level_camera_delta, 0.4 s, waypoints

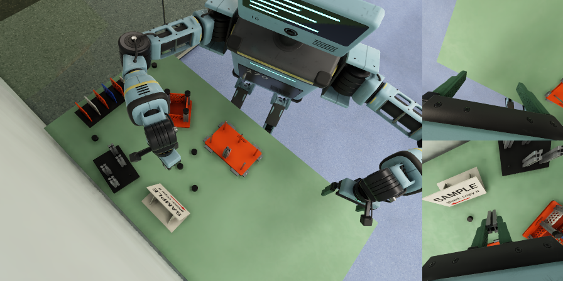R -81 870 302, -1 100 1, -65 -1 76, 20. L 506 876 180, 0 100 0, -91 0 42, 110. Base. Camera 1028, 7 91 40, 100 -8 0

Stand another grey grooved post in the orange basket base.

R651497511500492500481
